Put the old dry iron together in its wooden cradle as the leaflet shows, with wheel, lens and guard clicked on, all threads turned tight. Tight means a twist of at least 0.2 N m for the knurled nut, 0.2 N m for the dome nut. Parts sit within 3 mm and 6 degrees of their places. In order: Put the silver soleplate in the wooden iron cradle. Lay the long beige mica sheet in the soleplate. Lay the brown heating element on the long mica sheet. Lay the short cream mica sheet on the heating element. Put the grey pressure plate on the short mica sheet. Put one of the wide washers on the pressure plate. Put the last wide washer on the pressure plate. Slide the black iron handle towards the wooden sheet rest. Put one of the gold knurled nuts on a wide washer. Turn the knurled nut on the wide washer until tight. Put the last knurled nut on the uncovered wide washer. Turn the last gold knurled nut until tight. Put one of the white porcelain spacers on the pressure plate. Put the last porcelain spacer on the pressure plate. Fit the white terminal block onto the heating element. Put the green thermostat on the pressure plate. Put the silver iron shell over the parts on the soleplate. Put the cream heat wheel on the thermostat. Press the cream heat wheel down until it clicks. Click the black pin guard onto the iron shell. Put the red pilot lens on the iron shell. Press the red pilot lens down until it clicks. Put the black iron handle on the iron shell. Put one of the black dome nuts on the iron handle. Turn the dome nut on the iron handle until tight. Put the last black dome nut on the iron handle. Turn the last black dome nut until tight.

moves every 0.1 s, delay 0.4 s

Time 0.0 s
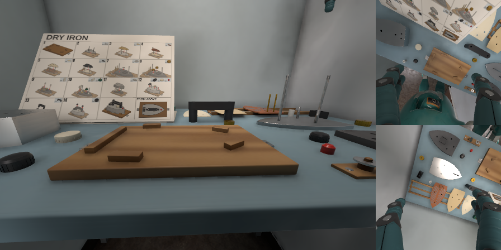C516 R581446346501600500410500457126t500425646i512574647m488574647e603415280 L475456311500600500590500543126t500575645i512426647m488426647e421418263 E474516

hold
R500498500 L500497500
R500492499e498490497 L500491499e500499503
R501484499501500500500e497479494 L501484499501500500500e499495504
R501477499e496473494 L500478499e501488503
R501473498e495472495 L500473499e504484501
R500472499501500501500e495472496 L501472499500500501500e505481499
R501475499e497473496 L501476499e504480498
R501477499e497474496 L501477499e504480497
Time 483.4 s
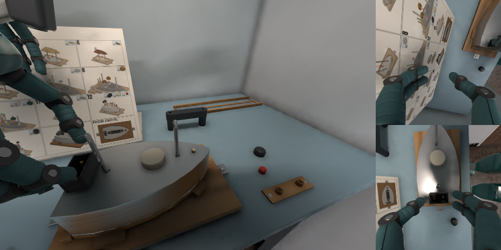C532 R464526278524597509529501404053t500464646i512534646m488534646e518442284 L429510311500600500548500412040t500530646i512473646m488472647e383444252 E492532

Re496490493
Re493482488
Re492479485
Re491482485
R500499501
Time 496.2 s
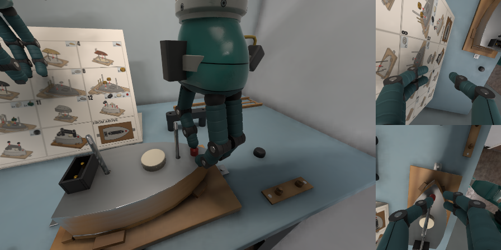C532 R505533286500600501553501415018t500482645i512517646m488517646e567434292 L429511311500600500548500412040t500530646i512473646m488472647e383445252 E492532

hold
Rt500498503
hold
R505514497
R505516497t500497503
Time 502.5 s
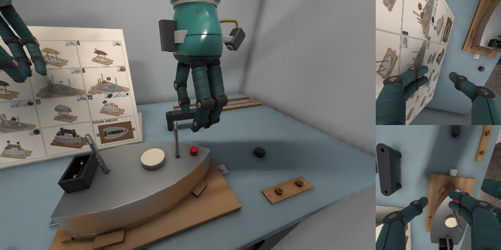C532 R502529307501600499541499409039t500471646i512527646m488528646e566438294 L429510311500600500548500412040t500530646i512473646m488472647e383444251 E492532

R496503530501505501500
R498503517
R499502507
hold
hold
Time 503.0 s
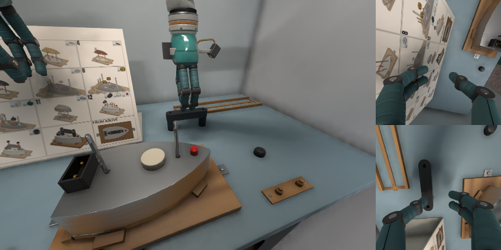C532 R498532333500600500525500403039t500471646i512528646m488528646e557448297 L429510311500600500548500412040t500530646i512473646m488472647e383444251 E492532

R500501500
R500502500500501500500
R503507501
R506514502
R506519502
R505521502500499500500
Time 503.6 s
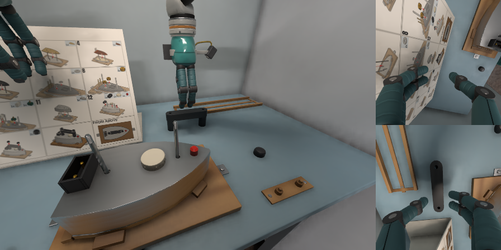C532 R498533337500600500524500403039t500471646i512528646m488528646e556449298 L429511311500600500548500412040t500530646i512473646m488472647e383444251 E492532

R502517501
R501512500
R500505500
hold
hold
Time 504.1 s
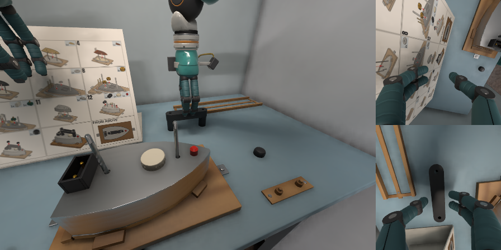C532 R500541337500600500524500403039t500471646i512528646m488528646e557454298 L429511311500600500548500412040t500530646i512473646m488472647e383444251 E492532

hold
hold
R500499500
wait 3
Rt500509500i500492500m500492500
Rt500513500i500489500m500488500
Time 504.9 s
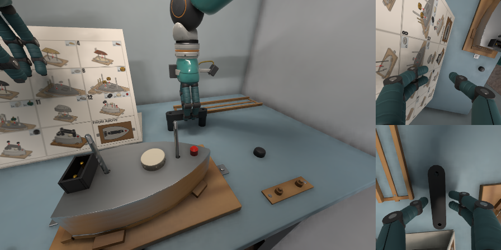C532 R500543337500600500524500403039t500471646i512528646m488528646e557455299 L429511311500600500548500412040t500530646i512473646m488472647e383444251 E492532

Rt500512500i500489500m500488500
Rt500504498i500498499m500498499
Rt500516493i500490496m500490496
Rt500529484i500480491m500480491
Rt500533480i500474488m500474488
Rt500532481m500474488
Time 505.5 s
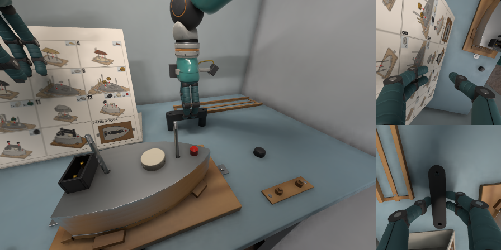C532 R500543337500600500524500403024t500479647i512521647m488520647e557455299 L429511311500600500548500412040t500530646i512473646m488472647e383444251 E492532

Rt500532482i500472488m500472488
hold
hold
R500495500
R499490499
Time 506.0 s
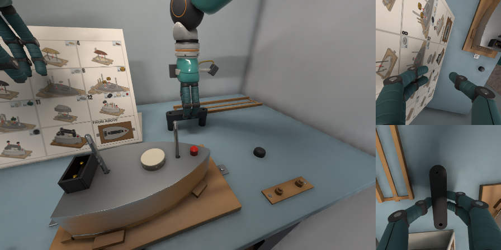C532 R500543337500600500524500403021t500482644i512521646m488521646e557455299 L429511311500600500548500412040t500530646i512473646m488472647e383444251 E492532

R498483494
R496477486
R492471474
R488469463499499499500
R487469457
R486470456
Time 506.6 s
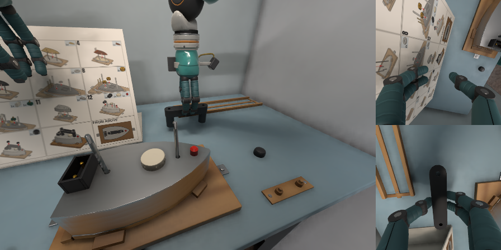C532 R500536334500600500524500403021t500482644i512521646m488521646e558450298 L429511311500600500548500412040t500530646i512473646m488472647e383444251 E492532

R486470456499499500500e496470489
R486470456
R487470457499499499500
R487470457
R487473459499499500500t500531483m500471487
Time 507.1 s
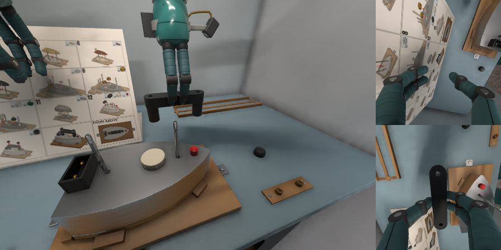C532 R492519312501600500526500403021t500482644i512521646m488521646e558434293 L429511311500600500548500412040t500530646i512473646m488472647e383444251 E492532

R488478463499499500500
R491488472
R494498480
R497506490499500500500
R499509497
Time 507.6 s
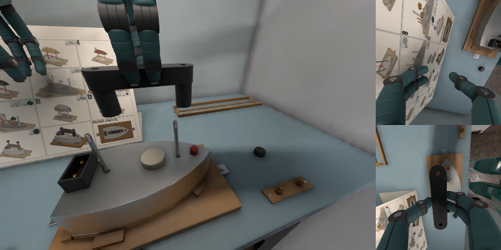C532 R485505289501600499527499404021t500482644i512521646m488521646e554421286 L429510311500600500548500412040t500530646i512473646m488472647e383444252 E492532

R500507500
hold
hold
hold
R500500500499500500500
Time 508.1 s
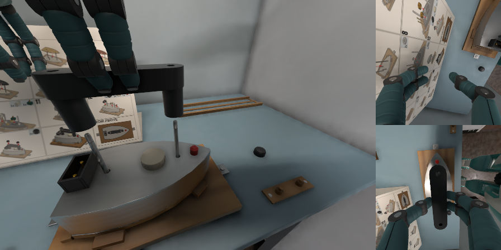C532 R484507284502600499527498404021t500482644i512521646m488521646e552421286 L429510311500600500548500412040t500530646i512473646m488472647e383444251 E492532

R500502500498500500500
R500503499498500500500
R500504499
R500504500t500530484i500471487
R500503500
R500503500
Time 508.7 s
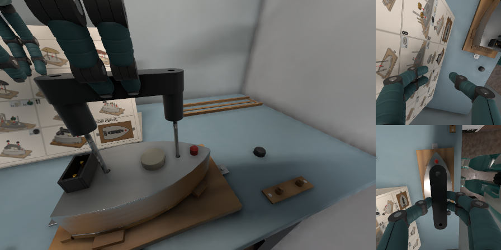C532 R484508284502600496527496404021t500482644i512521646m488521646e552422287 L429510311500600500548500412040t500530646i512473646m488472647e383444251 E492532

R500503500
R500503500
hold
hold
hold
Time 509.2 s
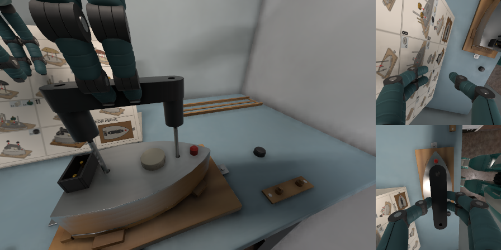C532 R484510284502600496527496404021t500482644i512520646m488520646e552423287 L429510311500600500548500412040t500530646i512473646m488472647e383444252 E492532

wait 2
R500499499
R500500499
R500502500
R500504500
R500504500
R500503500
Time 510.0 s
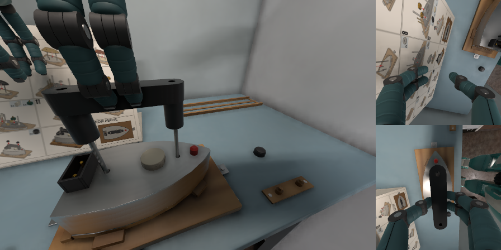C532 R484510283502600496527496404021t500482644i512520646m488520646e551423287 L429510311500600500548500412040t500530646i512473646m488472647e383444251 E492532

hold
hold
hold
R500507500
R500516500
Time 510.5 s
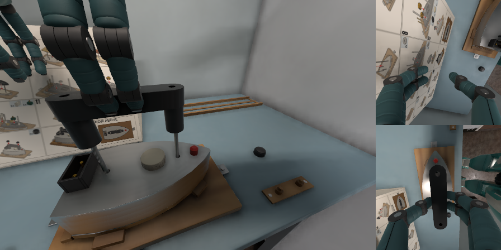C532 R484512283502600496527496404021t500482644i512520646m488520646e551424288 L429510311500600500548500412040t500530646i512473646m488472647e383444251 E492532

R500524500
R500527499
R500522499e492507502
R500514500e494503500
R500506500e498502500
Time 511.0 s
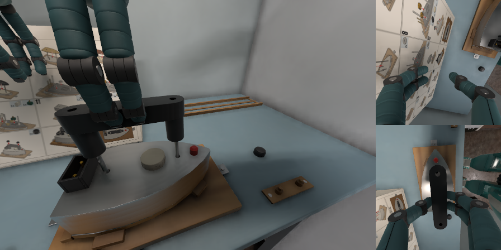C532 R484518284502600496527496404021t500482644i512520646m488520646e549427289 L429510311500600500548500412040t500530646i512473646m488472647e383444252 E492532

Re500502501
hold
Rt500530485i500471486m500471486
hold
hold
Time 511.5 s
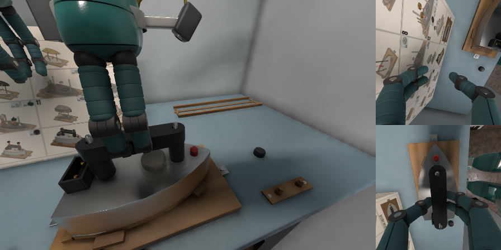C532 R484526284502600496527496404021t500482644i512520646m488520646e547430290 L429511311500600500548500412040t500530646i512473646m488472647e383444251 E492532

Rt500519492i500482493m500482493
Rt500504499i500497500m500497500
Rt500499499i500501500m500501500
Rt500498499i500503500m500503500
Rt500498500i500504500m500504500
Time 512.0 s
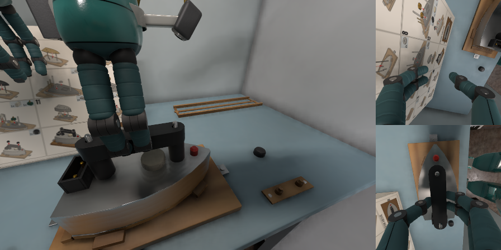C532 R484525284502600496527496404021t500481645i512520646m488520646e547430290 L429511311500600500548500412040t500530646i512473646m488472647e383444251 E492532

Rt500497500i500504500m500504500
Ri500502500
Rt500497500i500501500
Rt500497500i500501500
hold
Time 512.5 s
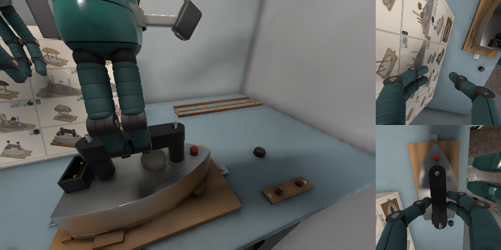C532 R484525283502600496527496404029t500478645i512524646m488524646e547430290 L429511311500600500548500412040t500530646i512473646m488472647e383444251 E492532

Rt500498500
hold
R500497500
R500490500
R500483500
R500482500
R500486500
R500492500
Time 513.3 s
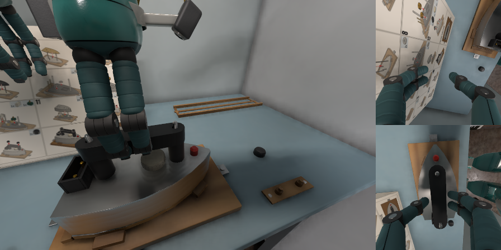C532 R484524283502600496527496404036t500473645i512526646m488526646e548429290 L429511311500600500548500412040t500530646i512473646m488472647e383444251 E492532

R500498500
hold
hold
R500494500m500499500
R498488499500499500500t500504499i500497499m500496499
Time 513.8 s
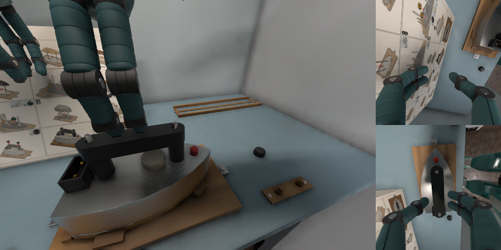C532 R484517283502600496527496404036t500473645i512526646m488526646e549426288 L429511311500600500548500412040t500530646i512473646m488472647e383444251 E492532

R493489495501495500500t500501500i500499500m500498500
R489495491501490500500t500505499i500496499m500495499
R485501489500482500500t500498501i500501501m500502501
R482505488500475500500
R482507487500471501500
R483508487500471501500m500502500
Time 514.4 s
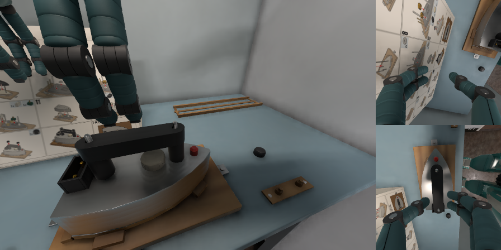C532 R482513282502600497533497406032t500475644i512524646m488524646e547424287 L429511311500600500548500412040t500530646i512473646m488472647e383444251 E492532

R484508488501471501500i500501500
R484508488501470501500
R485508488500470501500
R485508489500470501500
R486508489500470501500e484509497
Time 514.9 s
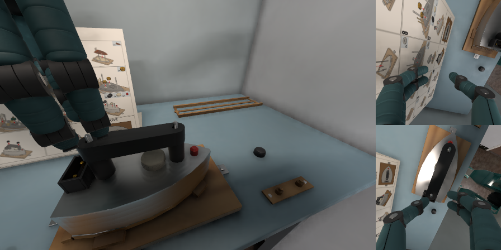C532 R472516275503600498573497432035t500473645i512525647m488525647e538431288 L429511311500600500548500412040t500530646i512473646m488472647e383444251 E492532

R485507489500469501500
R485507489500470501500
R486508489500470500500
R486507490500470501500
R485507489500470501500
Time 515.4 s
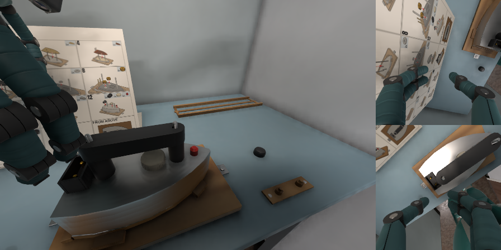C532 R464521269502600500599498483035t500473645i512526647m488526647e529437287 L429511311500600500548500412040t500530646i512473646m488472647e383444251 E492532

R485508488500470501500
R484508488500470501500
R484509489500470501500
R485511489500471501500
R486514489499472501500
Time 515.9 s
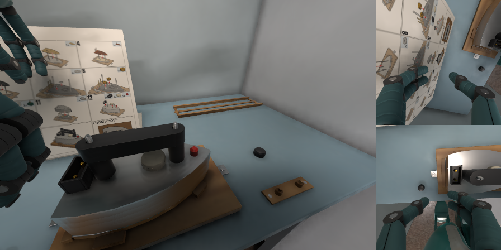C532 R456525263501600501592499540035t500473645i512526647m488526647e521444286 L429511311500600500548500412040t500530646i512473646m488472647e383444251 E492532

R486516490500474500500
R489523492500482500500
R493528494500491501500
R497525497500496501500
R499517500
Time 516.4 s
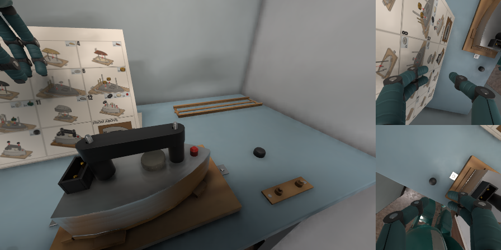C532 R447531257500600500558500582035t500473645i512526647m488526647e513452282 L429511311500600500548500412040t500530646i512473646m488472647e383444251 E492532

R500508500
hold
hold
hold
hold
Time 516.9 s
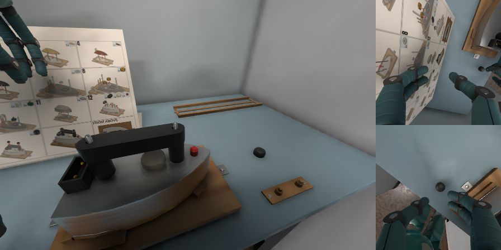C532 R445543255500600500546500589035t500473645i512526647m488526647e510459281 L429511311500600500548500412040t500530646i512473646m488472647e383444251 E492532

R498506503
R496514505
R495520505
R495521504
R497517502
R499511501
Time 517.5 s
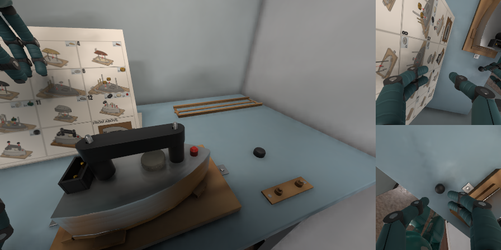C532 R444546256500600500546500589035t500473645i512526647m488526647e509461281 L429511311500600500548500412040t500530646i512473646m488472647e383444251 E492532

hold
hold
R500500500
hold
Rt500504500i500496500m500496500
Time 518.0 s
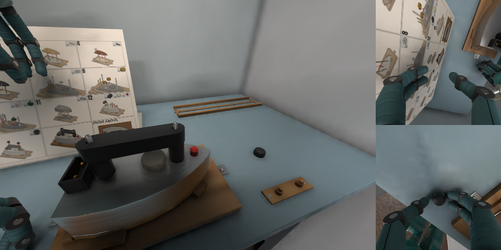C532 R442553258500600500546500589035t500473645i512526647m488526647e508467280 L429511311500600500548500412040t500530646i512473646m488472647e383444251 E492532

Ri500495500m500495500
Rt500505500i500495500m500495500
Rt500504500i500495500m500495500
Rt500504500i500495500m500495500
Rt500504500i500495500m500495500
Rt500504500i500495500m500495500
Rt500504500i500495500m500495500
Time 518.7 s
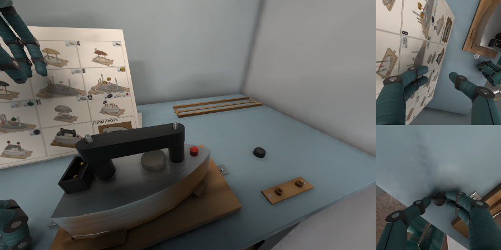C532 R442553257500600500546500589025t500478645i512521647m488521647e508466280 L429511311500600500548500412040t500530646i512473646m488472647e383444251 E492532

Rt500499500i500500499m500498500
Rt500505498i500495498m500496498
Rt500512496i500491497m500492497
Rt500516494i500488496m500490496
Rt500515494i500489496m500490496
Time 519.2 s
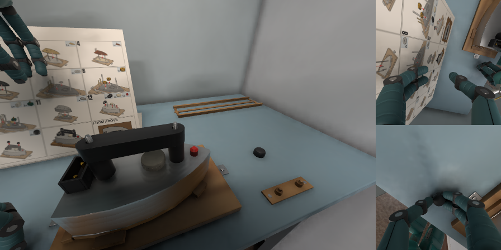C532 R442553258500600500546500589018t500481646i512516647m488516647e508466280 L429511311500600500548500412040t500530646i512473646m488472647e383444251 E492532

Rt500515494i500488496m500489496
hold
hold
R500495500
R500489501
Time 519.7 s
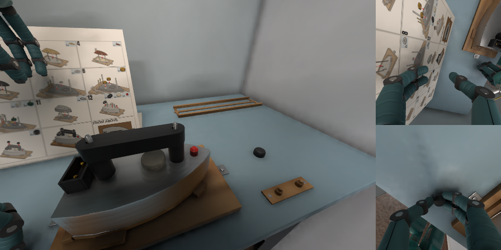C532 R442553258500600500546500589015t500483645i512515646m488515646e508466280 L429511311500600500548500412040t500530646i512473646m488472647e383444251 E492532

R501479502
R504471503500497499500
R508469507500488500500e511478508
R513471511500478500500
R515475513499473500500
R516478514499472500500
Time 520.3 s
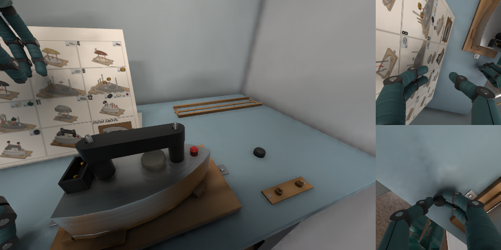C532 R443547258500600500546500589015t500483645i512515646m488515646e510461281 L429511311500600500548500412040t500530646i512473646m488472647e383444251 E492532

R517480514500472500500
R517482515500472499500
R516483515500471499500
R517483514499471500500
R517482514499471500500
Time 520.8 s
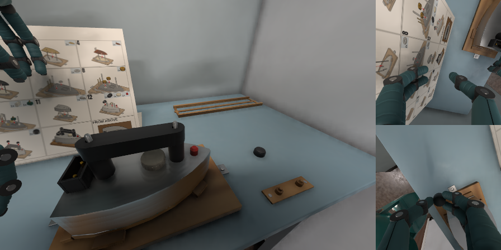C532 R450532264499600499503501600015t500483645i512515646m488515646e520453287 L429510311500600500548500412040t500530646i512473646m488472647e383444251 E492532

R517482515500471500500
R516482515500471500500
R517482515500472499500
R518482515500474499500
R518484515500477500500
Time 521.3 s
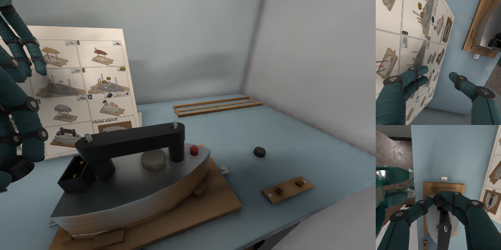C532 R460522272500600499451501587015t500483645i512515646m488515646e532450292 L429511311500600500548500412040t500530646i512473646m488472647e383444251 E492532

R515490514500483500500e517494503
R513497512500490499500
R507505506500495499500
R502510502
R500507500
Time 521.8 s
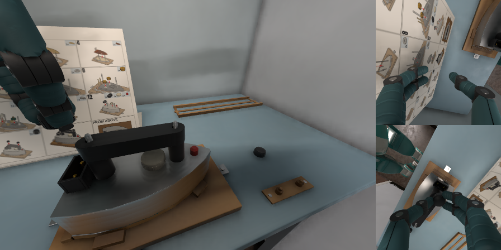C532 R469513280501600499416501555015t500483645i512515646m488515646e542447295 L429511311500600500548500412040t500530646i512473646m488472647e383444251 E492532

R500502500
hold
hold
hold
R499502499
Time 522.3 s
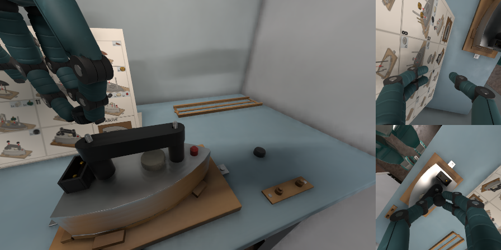C532 R472515283502600499413502549015t500483645i512515646m488515646e544448296 L429511311500600500548500412040t500530646i512473646m488472647e383444251 E492532

R499503497
R500503496
R500503497
R500504497499500501500
R500504497
R500503497
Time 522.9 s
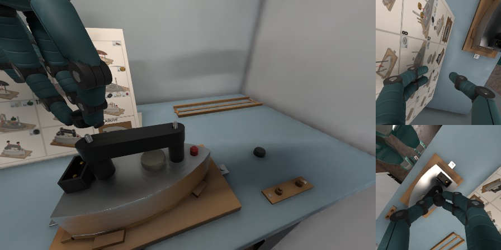C532 R472516282502600499413502549015t500483645i512515646m488515646e544449296 L429511311500600500548500412040t500530646i512473646m488472647e383444251 E492532

R500503497
R500503498
R500503499
R500503500
hold
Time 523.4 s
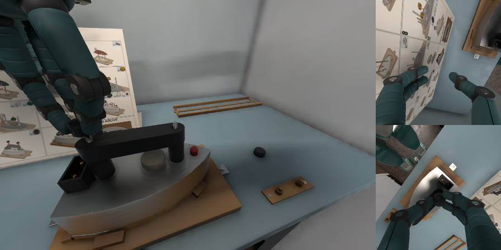C532 R472518280501600498413502549015t500483645i512515646m488515646e544450296 L429511311500600500548500412040t500530646i512473646m488472647e383444251 E492532

R500502500
R500503500
R500503500
R500502501
R500503501
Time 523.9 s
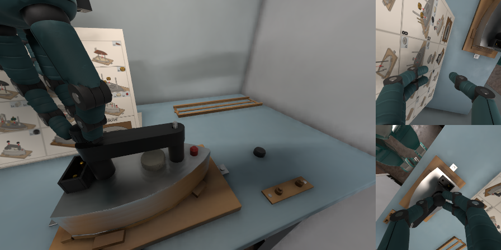C532 R472519280501600498413502549015t500483645i512515646m488514646e543451296 L429511311500600500548500412040t500530646i512473646m488472647e383444251 E492532

R500500500
hold
hold
hold
hold
hold
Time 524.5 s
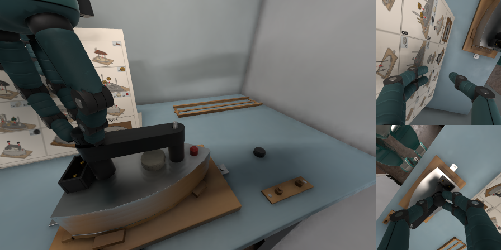C532 R472520280501600498413502549014t500483645i512515646m488514646e543451296 L429511311500600500548500412040t500530646i512473646m488472647e383444252 E492532

R500500500501522500500
R500500500502543500500t500514494i500490496m500492497
R500500500501550500500t500513495
R499500500501551500500t500512495i500491497m500493498
R499500501500552500500e498490497
R500500501500552500500i500492497
R500500501500552500500
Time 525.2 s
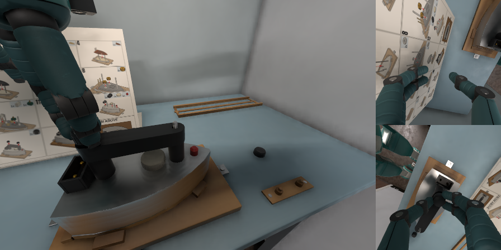C532 R472520280501600500439500580014t500483645i512515646m488514646e543449296 L429511311500600500548500412040t500530646i512473646m488472647e383444252 E492532

R499500501500552499500t500512495
R500500501500551499500
R500500501500551500500e498489497
R500500502500551500500
R500500502500552500500
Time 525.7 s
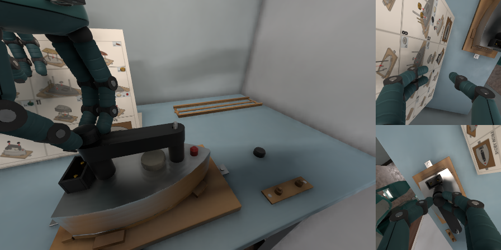C532 R472520280500600500532500595015t500483645i512515646m488514647e542445295 L429511311500600500548500412040t500530646i512473646m488472647e383444252 E492532

R500500502500552499500
R500500502500551499500
R501500502500551500500e497487494
R501500502500552500500
R501500502500552499500
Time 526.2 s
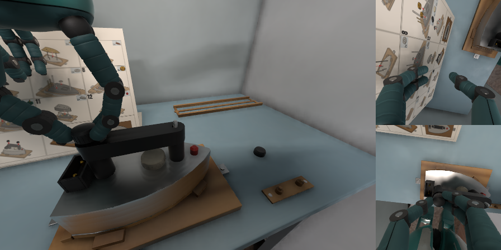C532 R471520280500600500596500527015t500483645i512515646m488515647e541439293 L429510311500600500548500412040t500530646i512473646m488472647e383444252 E492532

R501500502500551499500
R501500502500551500500
R501499501500551500500t500510496
R501499501500552499500e494484490
R501500501500552499500
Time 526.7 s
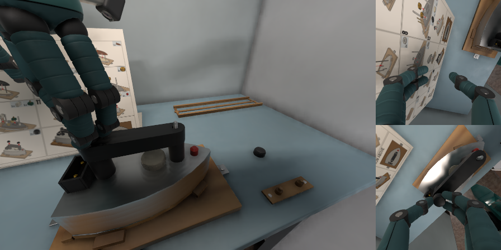C532 R471520280500600500577500436015t500483645i512515646m488515647e539433290 L429511311500600500548500412040t500530646i512473646m488472647e383444252 E492532

R501500501500551500500
R501499501500551500500
R501499501500552500500
R501499501500548500500
R500499501500530500500
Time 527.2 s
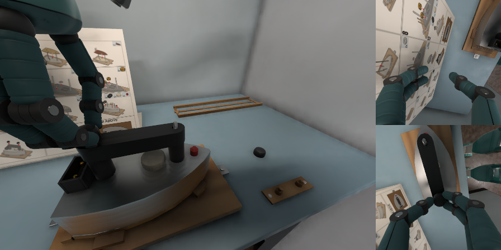C532 R472520280500600500491500400015t500484645i512516647m488515647e537426285 L429511311500600500548500412040t500530646i512473646m488472647e383444251 E492532

hold
hold
R500499501500500500500
hold
R500500500
